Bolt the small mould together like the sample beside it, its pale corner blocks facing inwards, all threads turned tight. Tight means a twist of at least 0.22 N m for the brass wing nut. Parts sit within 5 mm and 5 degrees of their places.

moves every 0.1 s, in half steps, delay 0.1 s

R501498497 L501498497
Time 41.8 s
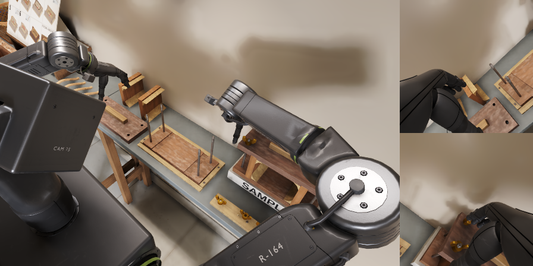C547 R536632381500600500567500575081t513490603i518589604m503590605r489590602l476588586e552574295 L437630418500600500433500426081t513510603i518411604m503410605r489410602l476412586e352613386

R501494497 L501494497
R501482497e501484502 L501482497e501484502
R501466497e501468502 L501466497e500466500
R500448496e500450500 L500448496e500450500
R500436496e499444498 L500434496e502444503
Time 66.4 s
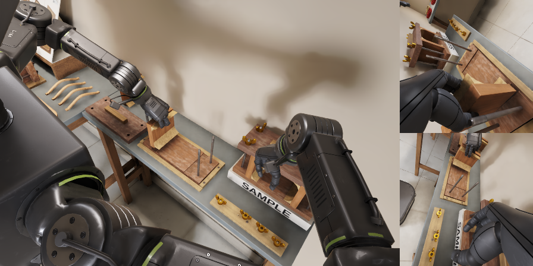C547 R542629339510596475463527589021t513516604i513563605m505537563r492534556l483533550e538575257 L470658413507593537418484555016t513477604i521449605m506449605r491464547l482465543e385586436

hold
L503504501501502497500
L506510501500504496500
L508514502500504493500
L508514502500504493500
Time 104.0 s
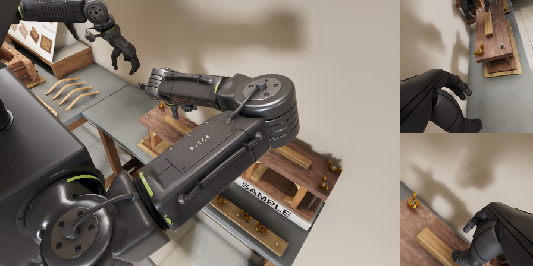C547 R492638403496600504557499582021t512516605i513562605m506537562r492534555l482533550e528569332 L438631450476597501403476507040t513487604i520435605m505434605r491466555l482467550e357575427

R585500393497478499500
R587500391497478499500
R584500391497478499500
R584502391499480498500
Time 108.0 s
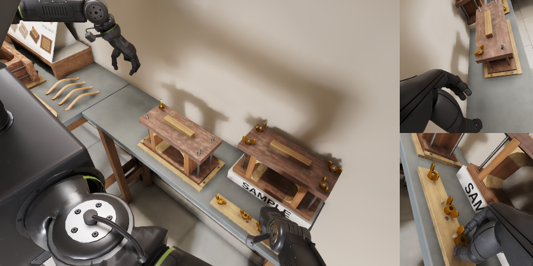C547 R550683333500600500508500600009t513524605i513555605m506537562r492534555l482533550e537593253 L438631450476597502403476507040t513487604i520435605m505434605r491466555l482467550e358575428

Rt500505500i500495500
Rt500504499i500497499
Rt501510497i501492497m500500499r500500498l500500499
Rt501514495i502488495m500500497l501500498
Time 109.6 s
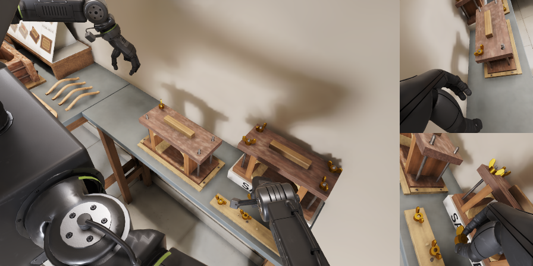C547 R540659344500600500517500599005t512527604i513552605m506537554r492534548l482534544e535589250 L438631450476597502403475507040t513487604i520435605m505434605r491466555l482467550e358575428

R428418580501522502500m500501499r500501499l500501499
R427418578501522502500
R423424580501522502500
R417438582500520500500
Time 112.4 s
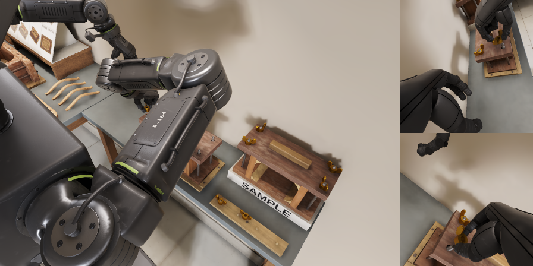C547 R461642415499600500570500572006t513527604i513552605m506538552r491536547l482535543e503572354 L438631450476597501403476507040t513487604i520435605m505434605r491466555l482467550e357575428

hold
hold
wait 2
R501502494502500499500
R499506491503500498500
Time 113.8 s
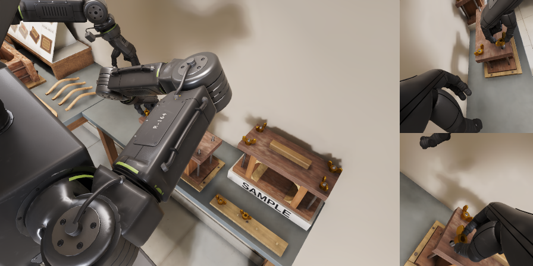C547 R461646413500600504570497572006t513526604i513552605m506538552r491536547l482535543e503574354 L438631450476597501403476507040t513487604i520435605m505434605r491466555l482467550e358575428

R499506498
R499506498
R501508497
R501512497
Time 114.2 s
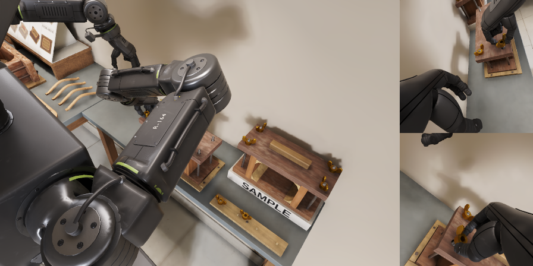C547 R461647413500600503570497572006t514526604i513552605m506538552r491536547l482535543e502575355 L438631450476597501403476507040t513487604i520435605m505434605r491466555l482467550e358575428

R501512497
R501512497t500514496e501516502
Re501516502
hold
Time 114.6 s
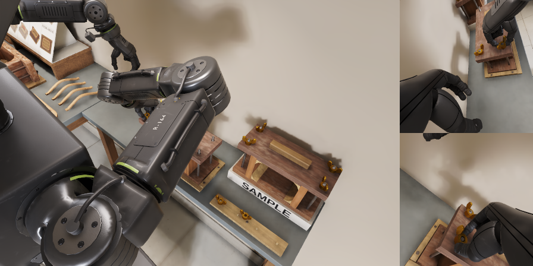C547 R461649413500600503570497572006t513526605i513552605m506538552r491536547l482535543e502576355 L438631450476597501403476507040t513487604i520435605m505434605r491466555l482467550e358575428

R501500497
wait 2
Rt501507498i501494498
Rt500499500i500499500
R501498497i500501500
Rt500499500i500502500
Rt500498500i500502500
Rt500498500i500503500
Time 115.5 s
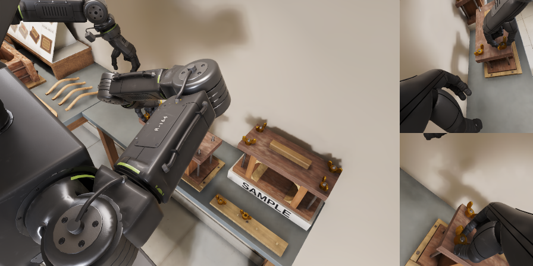C547 R461650413500600503570497572009t513524605i513554605m506538552r491536547l482535543e503578355 L438631450476597501403476507040t513487604i520435605m505434605r491466555l482467550e358575428

Rt500492500i500508500m500499504r500499503l500499503
Rm500498506
Rm500498506r500499505l501498505
Ri500502500m499500505l500500503
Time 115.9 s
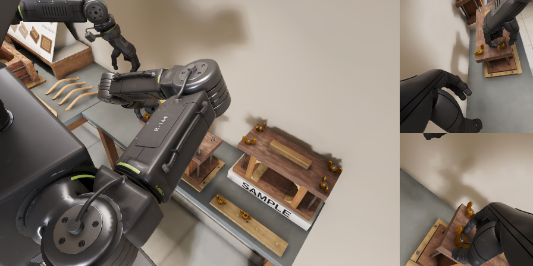C547 R461650413500600504570497572019t513517605i513561605m506536557r491535550l481534545e503578355 L438631450476597501403476507040t513487604i520435605m505434605r491466555l482467550e358575428

Rm499501504l500500502
Rr500500502l500500501
hold
Rr500500502l501500501
R501486497
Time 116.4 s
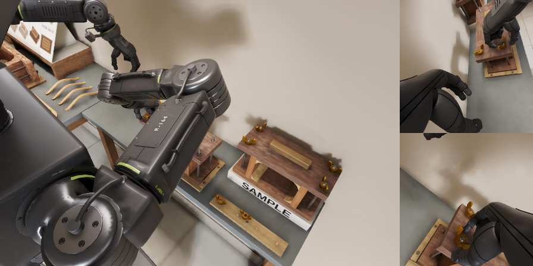C547 R461650413500600504570497572021t513516605i513562605m505537562r491534554l481534548e503578355 L438631450476597501403476507040t513487604i520435605m505434605r491466555l482467550e358575428

R500468496e496472498
R511448488500498500500r500500501l500499501
R529436472500494500500
R557444451500488500500r500499501
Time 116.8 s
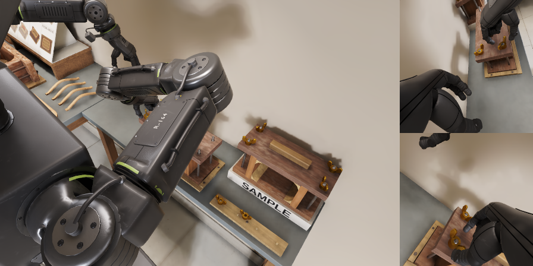C547 R462644413500600504569497572021t513516605i513562605m505537562r491534555l482533550e503574354 L438631450476597501403476507040t513487604i520435605m505434605r491466555l482467550e358575428

R583464432500482500500e580444429
R598484420498478501500e583442415
R605494416497476499500e586448401
R604498414497476499500e587468391
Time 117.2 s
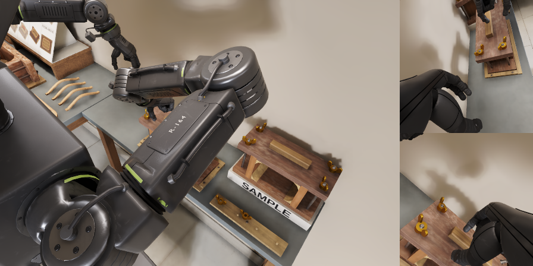C547 R476638402500600504561497579021t513516605i513562605m505537562r491533556l482533550e516565343 L439631450476597501403476507040t513487604i520435605m505434605r491466555l482467550e358575428

R604500414497476499500
R604500414498478501500
R606500413498478501500
R606498413497476499500
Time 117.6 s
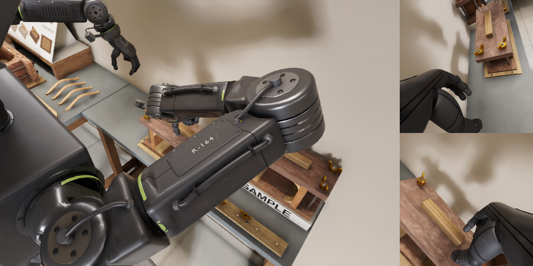C547 R493638388499600503549498587021t513516605i513562605m505537562r491533556l482533550e531561323 L438631450476597501403476507040t513487604i520435605m505434605r491466555l482467550e357575428

R604498414499476498500
R602502415499476498500e541536335
R599506414500476500500e530562328
R597522414498476501500e515584335
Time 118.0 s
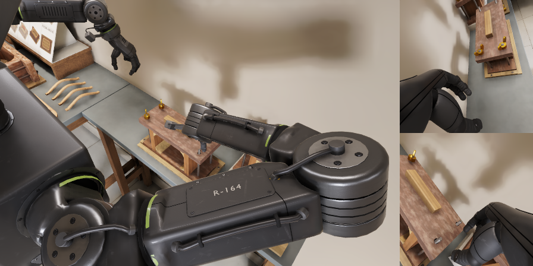C547 R511638373500600502536498593021t513516605i513562605m505537562r491533556l482533550e541563296 L438631450476597501403476507040t513487604i520435605m505434605r491466555l482467550e357575428

R590542414499476498500e500584352
R579564416499476498500e488582374
R567580419499476498500e481568400
R561588420499476498500e477558417
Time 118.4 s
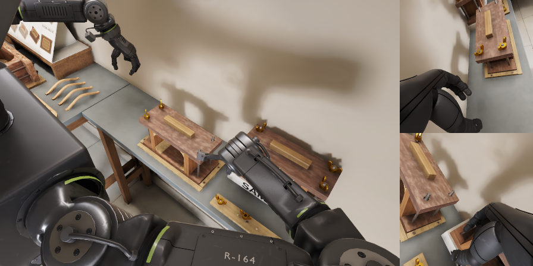C547 R526646359499600501523499597021t513516605i513562605m505537562r491533556l482533550e542577269 L439631450476597501403476507040t513487604i520435605m505434605r491466555l482467550e357575428

R557592423499476498500e478548433
R553594428499478498500e479540449
R545598437499482498500e486534471
R535588454499486498500e495530492
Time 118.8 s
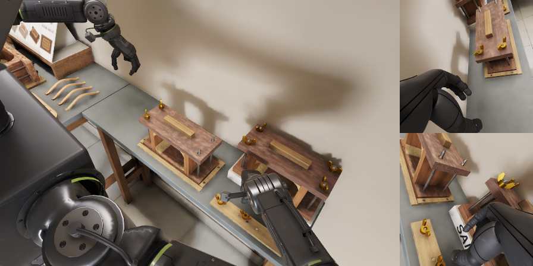C547 R535660348499600501510499599021t513516605i513562605m505537562r491533556l482533550e538586256 L438631450476597501403476507040t513487604i520435605m505434605r491466555l482467550e357576428

R519572474
R507550488
hold
hold
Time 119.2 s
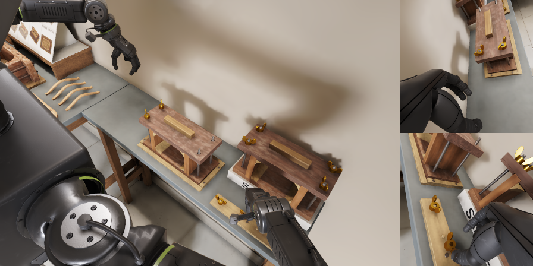C547 R540674342499600500504500600021t513516605i513562605m505537562r491533556l482533550e538591255 L439631450476597502403475507040t513487604i520435605m505434605r491466555l482467550e358575428

hold
hold
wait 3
R498500501
hold
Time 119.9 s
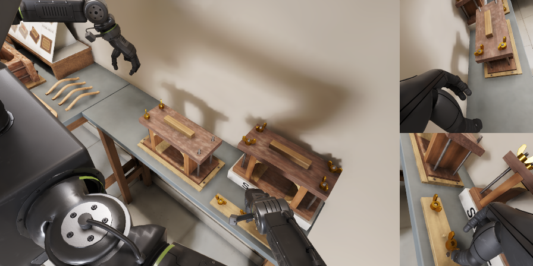C547 R540675342500600500504500600021t513516605i513562605m505537562r491533556l482533550e538591256 L439631450476597502403475507040t513487604i520435605m505434605r491466555l482467550e358575428

hold
hold
R497516499
R498532501502498499500t500504500i500497500
R498544501t500506500i500495500
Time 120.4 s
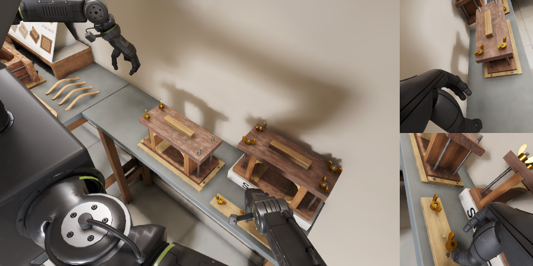C547 R539675342500600500504500600021t513516605i513562605m505537562r491533556l482533550e538591256 L438631450476597502403476507040t513487604i520435605m505434605r491466555l482467550e358575428

R500544500t500506500
R500530500t500506500i500495500
R500516500t500505500i500495500
Rt500505500i500495500
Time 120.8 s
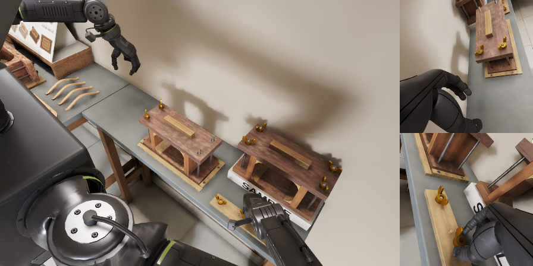C547 R540683342500600501503499600012t513522605i513557605m505537562r491533556l482533550e539594259 L439631450476597502403475507040t513487604i520435605m505434605r491466555l482467550e358575428

Rt500505500i500495500
Rt500506500i500499500
Rt500506498i500495498
Rt501510496i501490496m500500498r500500498l501501498
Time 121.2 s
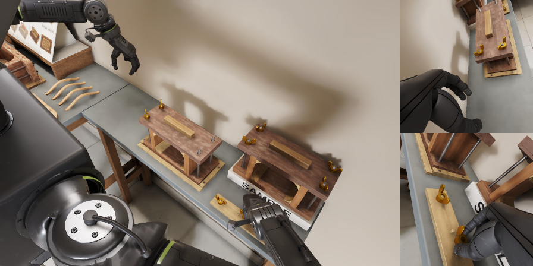C547 R540683342500600501503499600007t513526606i513554606m505537562r491533556l482533550e539595260 L438631450476597502403476507040t513487604i520435605m505434605r491466555l482467550e357575428

Rt501514495i502485495m500500497
Ri502487496r500500497l501500498
Rm500500497l500500498
R499498498r500500498
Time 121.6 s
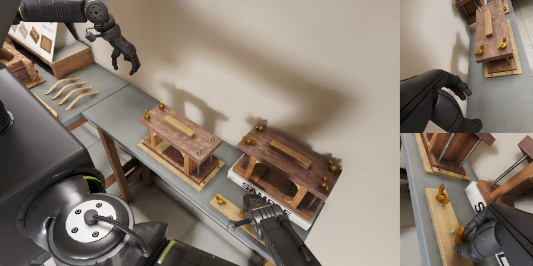C547 R540683342500600501503499600005t512527604i513552605m505537560r491533554l482533548e539595260 L439631450476597501403475507040t513487604i520435605m505434605r491466555l482467550e358575428

R499492498m500500497r500500498l500500498
R499476498
R497456499500502500500t502513496m500500498r500500498l501501498
R493430507500506500500m500500498r500500498
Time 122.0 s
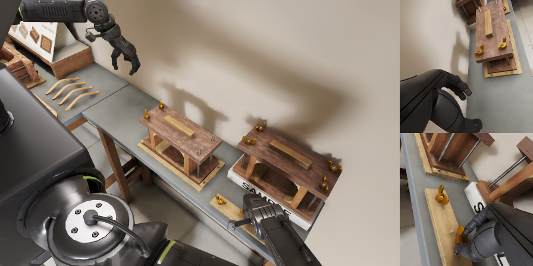C547 R540682342500600501503499600005t512527604i513552605m505537556r492533551l482533546e539594259 L439631450476597501403475507040t513487604i520435605m505434605r491466555l482467550e357575428

R485408517500514500500
R470398534498528501500t503514496m500500498r500501498l500500498
R458396549498544501500
R451398560500554500500
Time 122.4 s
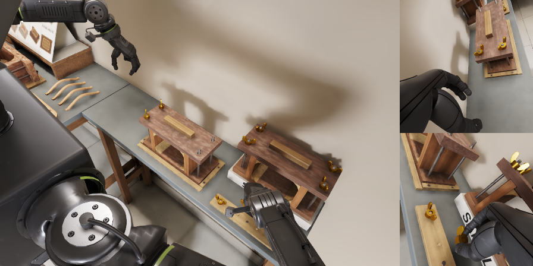C547 R538669345500600500511500599005t512527605i513552605m505537554r492534549l482534544e538591255 L438631450476597502403475507040t513487604i520435605m505434605r491466555l482467550e357575428

R449400564500558500500e526484562
R448402567500558500500e530480588
R448404567500558500500r500501499l500501500e529474612
R449416576500560500500e528470639
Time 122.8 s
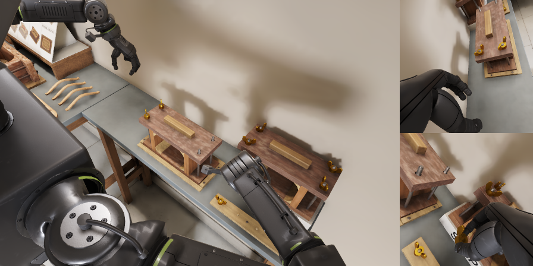C547 R529651356500600500542500591005t513527605i513553605m505537553r492534548l482534543e541589264 L439631450476597502403475507040t513487604i520435605m505434605r491466555l482467550e358575428

R449430587500562500500e516450666
R455454603500562500500e496430693
R460474611500562500500e472408697
R466490613500558500500e446406689
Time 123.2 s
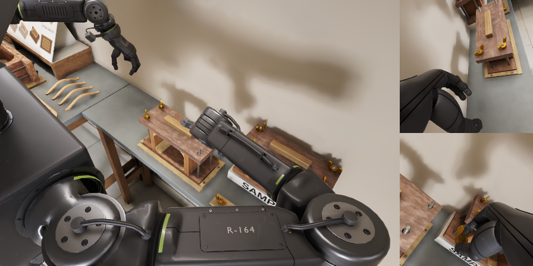C547 R521639370499600500571501570005t513527605i513553605m505537553r492535547l482535543e545581290 L439631450475597502403475507040t513487604i520435605m505434605r491466555l482467550e358575428

R470502601502554499500e433420665
R479516571502536499500e439448620
R489526538e458470572
R498524511502506499500e480488532
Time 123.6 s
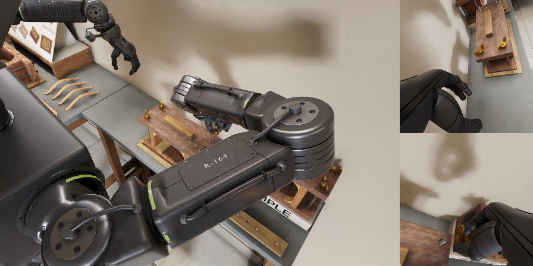C547 R515639389499600500590501544005t513527605i513553605m505537553r492535547l482535543e535567319 L438631450476597501403476507040t513487604i520435605m505434605r491466555l482467550e357575428

Re491494513
hold
hold
hold
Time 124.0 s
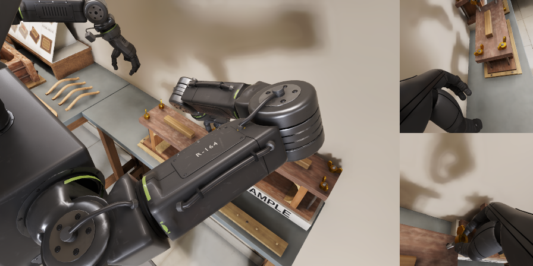C547 R515642390500600501591500542005t513527605i513553605m505537553r492535547l482535543e532565323 L438631450476597502403475507040t513487604i520435605m505434605r491466555l482467550e357575428

hold
R499504498501500502500
R500508496e498500504
R500512496504500502500e497492502
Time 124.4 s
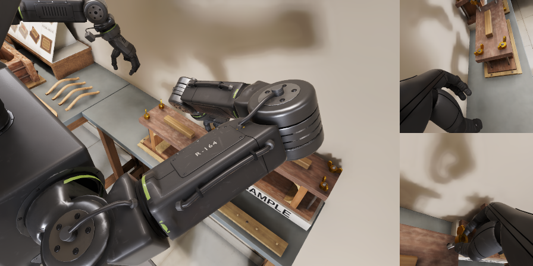C547 R515642390499600501591500542005t513527605i513553605m505537553r492535547l482535543e532565323 L438631450476597501403476507040t513487604i520435605m505434605r491466555l482467550e357575428

R500512496504498502500e495490503
R498512497e494494506
R499510498501500502500
R501508497
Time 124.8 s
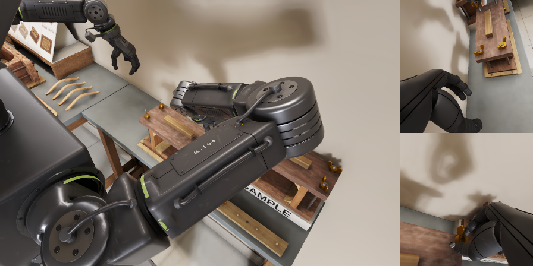C547 R515645390498600502590501543005t513527605i513553605m505537553r492535547l482535543e532564324 L438631450476597501403476507040t513487604i520435605m505434605r491466555l482467550e357575428

R501508497
R500506496
R500506496
R501506497
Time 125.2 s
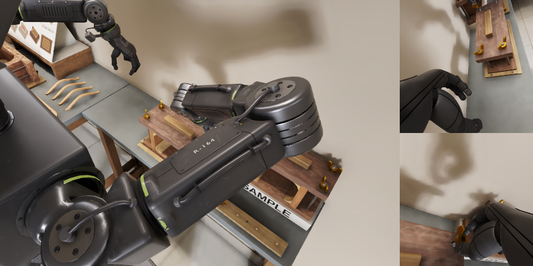C547 R515646390498600502591501542005t513527605i513553605m505537553r492535547l482535543e532565324 L438631450476597501403476507040t513487604i520435605m505434605r491466555l482467550e357575428

R501508497
R501510497
R499512498
R499512498
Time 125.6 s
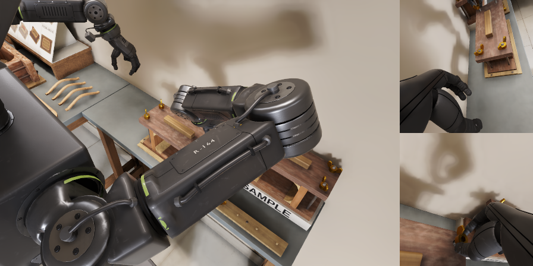C547 R515648390498600503591501542005t513527605i513553605m505537553r492535547l482535543e532566325 L438631450476597501403476507040t513487604i520435605m505434605r491466555l482467550e357575428

R501512497
R501508497
hold
hold
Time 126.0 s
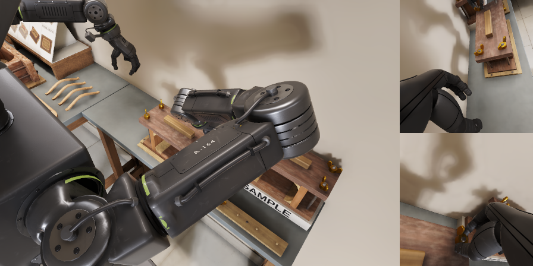C547 R515650390498600502591501542005t513527605i513552605m505537553r492535547l482535543e532567325 L438631450476597501403476507040t513487604i520435605m505434605r491466555l482467550e357575428

Rt501510497i502491497r500501500
Rt500503499i500497499
Rt500499500i500501500r500499500
Ri500501500r500499500
Rt501499500i500502500
Rt501498500i500502500
Rt501493500i500506500m500500501r500500501l500499501
Rt500491499i500508500m500499504
Ri500506500m500500505r500499505l500499504
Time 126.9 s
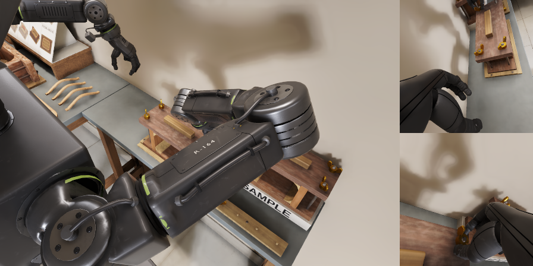C547 R515650390498600502591501542012t513522605i513557605m505537553r492535548l482535543e532567325 L438631450476597501403476507040t513487604i520435605m505434605r491466555l482467550e357575428

Rt500497500m500500505r500499504
Rm500500505
R500498496r500500502l501499503
R500494496r500500503l501499503
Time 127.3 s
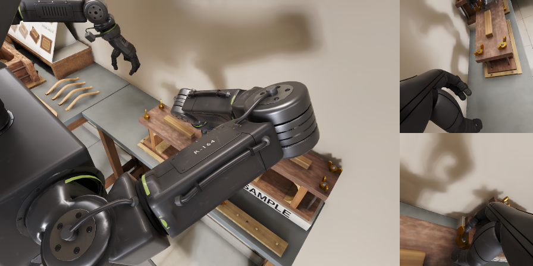C547 R515650390498600502591501542021t513516604i513563605m505537560r492534552l482534547e532567325 L438631450476597501403476507040t513487604i520435605m505434605r491466555l482467550e357575428

R501478497m500500501
R501460494500498500500
R505442478500488500500r500500501l500500501
R513436454500474500500e520454428
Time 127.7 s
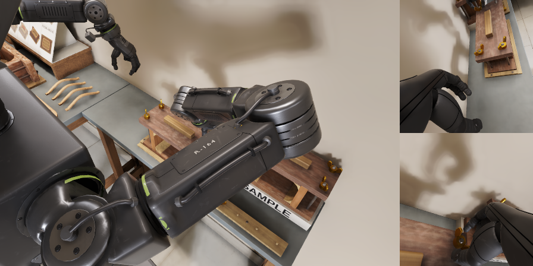C547 R515647390498600503590501543021t513516605i513563605m505536562r492534555l482533550e532566324 L438631450476597501403476507040t513487604i520435605m505434605r491466555l482467550e357575428

R523450421500456500500e535460385
R530474395499440498500e549494347
R530504383499430498500e554544322
R526526388499424498500e546584313
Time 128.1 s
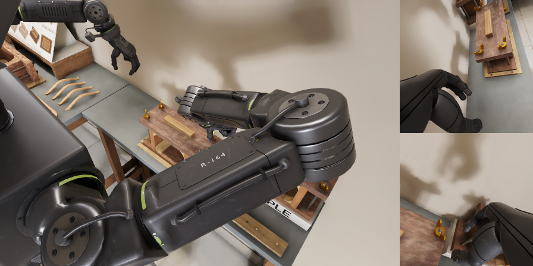C547 R518639380498600502579501561021t513516605i513563605m505536562r492534555l482533550e537560307 L438631450476597501403476507040t513487604i520435605m505434605r491466555l482467550e357575428

R518556405499424498500e529606334
R511582424501424497500e510610365
R504604440501424497500e500596400
R501616450501428497500e495582429
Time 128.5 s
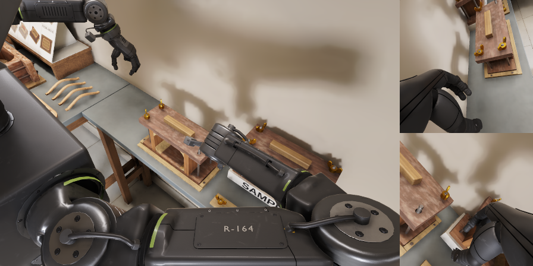C547 R522646363498600500545500590021t513516605i513563605m505536562r492534555l482533550e544575278 L439631450476597501403476507040t513487604i520435605m505434605r491466555l482467550e357575428

R499618458501436497500e493564464
R498612468502448499500e496558479
R499588479502468499500
R498566489
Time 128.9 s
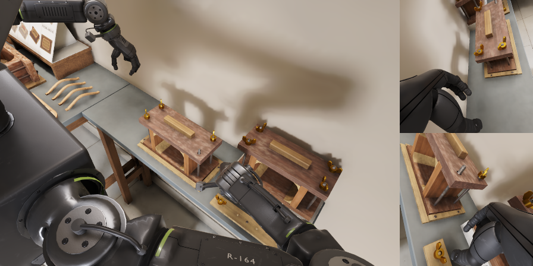C547 R522666356500600500507500600021t513516605i513563605m505536562r492534555l482533550e543588269 L438631450476597501403476507040t513487604i520435605m505434605r491466555l482467550e357576428

R498538494500496500500
hold
hold
hold
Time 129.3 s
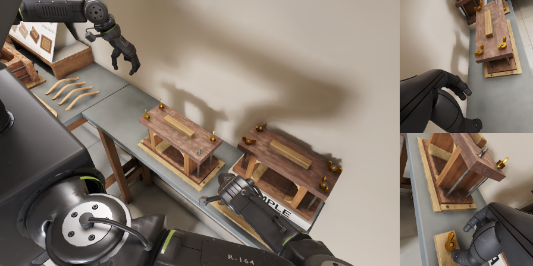C547 R522675354500600500500500600021t513516605i513563605m505536562r492534555l482533550e542593270 L438631450476597501403476507040t513487604i520435605m505434605r491466555l482467550e357575428

R499516498
R498532501t500503500i500498500
R498544501t500505500i500496500
R500542500t500505500
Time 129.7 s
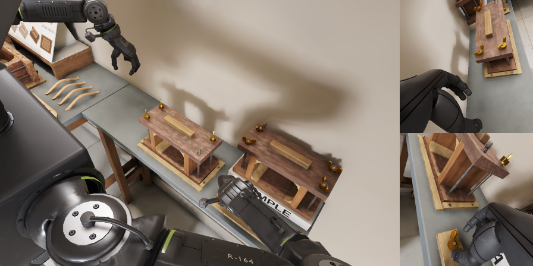C547 R522677354500600500500500600020t513517605i513562605m505536562r492534555l482533550e542594270 L438631450476597502403476507040t513487604i520435605m505434605r491466555l482467550e357575428

R499528498t500505500i500496500
R499516498t500505500i500496500
Rt500504500i500496500
Rt500504500i500496500
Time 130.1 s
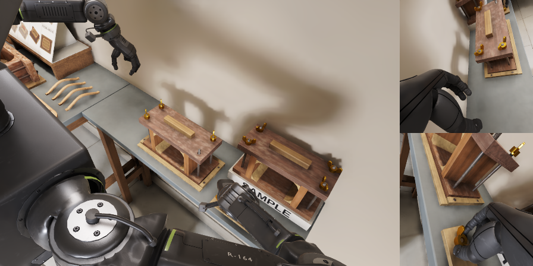C547 R522683354500600500500500600010t513524605i513557605m505536562r492534555l482533550e542598272 L438631450476597501403476507040t513487604i520435605m505434605r491466555l482467550e357575428

Rt500505500i500496500
Rt500506500i500496500
Rt500502499i500499500
Rt500507497i500495498r500500499l500500499
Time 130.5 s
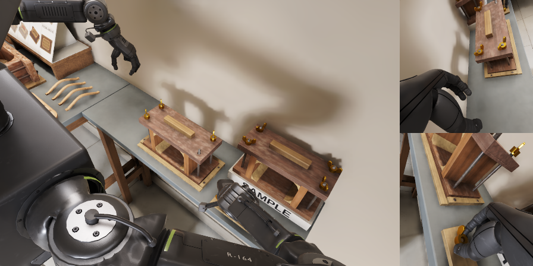C547 R522683354500600500500500600007t513525606i513554606m505536562r492534555l482533550e542598272 L438631450476597502403476507040t513487604i520435605m505434605r491466555l482467550e358575428

Rt500512496i501490497m500500497r500500498l500500498
Rt501515495i502487496r500500497
R501496497l501500498
R501492497i502489496m500500497r500500498l501501498
